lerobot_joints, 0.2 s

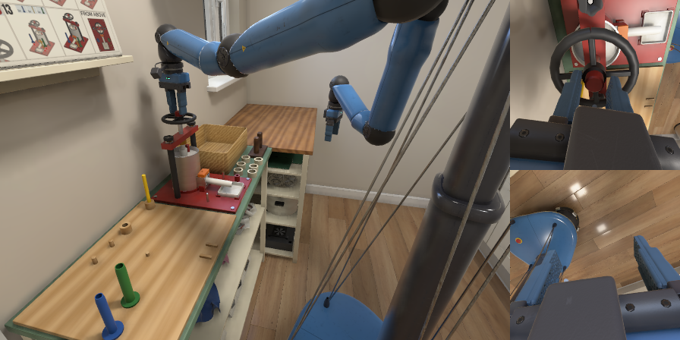R joints 46 1 114 0 -115 -46, 323 -467 142, 0 0 -100, 0 -100 0, 94. L joints -13 65 38 0 -103 -73, 725 62 318, 0 0 -100, -100 -6 0, 34. Torso joints 803. Base. Camera 27 688 557, 46 -75 -47, -85 -53 1
{"right_j1.pos": 46.0, "right_j2.pos": 1.3, "right_j3.pos": 113.5, "right_j4.pos": 0.1, "right_j5.pos": -114.8, "right_j6.pos": -45.9, "right_grip.pos": 100, "left_j1.pos": -13.4, "left_j2.pos": 65.0, "left_j3.pos": 37.8, "left_j4.pos": -0.1, "left_j5.pos": -102.7, "left_j6.pos": -73.1, "left_grip.pos": 36, "t1.pos": 803.3, "forward.pos": 0.0, "left.pos": 0.0, "turn_left.pos": 0.0}

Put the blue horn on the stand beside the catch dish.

{"right_j1.pos": 46.0, "right_j2.pos": 1.2, "right_j3.pos": 113.7, "right_j4.pos": 0.1, "right_j5.pos": -114.8, "right_j6.pos": -46.0, "right_grip.pos": 100, "left_j1.pos": -12.6, "left_j2.pos": 61.9, "left_j3.pos": 47.3, "left_j4.pos": 0.0, "left_j5.pos": -107.3, "left_j6.pos": -73.6, "left_grip.pos": 37, "t1.pos": 803.1, "forward.pos": 0.2, "left.pos": -0.1, "turn_left.pos": 0.0}
